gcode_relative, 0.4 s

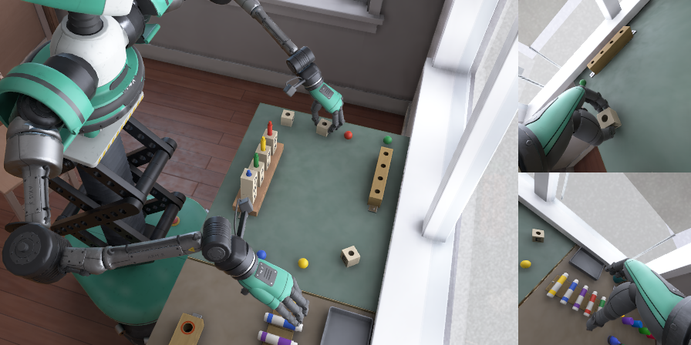R 602 -358 192, 0 -1 -100, 100 0 0, 96, tips 15 -12 123, 21 106 124, 4 106 125, -13 107 122, -28 104 102. L 567 305 30, 0 0 -100, -98 19 0, 29, tips 15 -23 124, 24 -67 126, 6 -68 125, -10 -40 61, -21 -40 55. Base. Camera 708 -805 1157, -19 60 -78, 95 31 1

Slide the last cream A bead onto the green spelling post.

T2 G91 G1 X-4.0 Y-8.3 Z61.1 A0.0 B0.0 C1.0 S14.2
T2 M100 (ring) 0.1 -1.1 -3.0
T2 M100 (little) -0.4 -1.0 -2.3
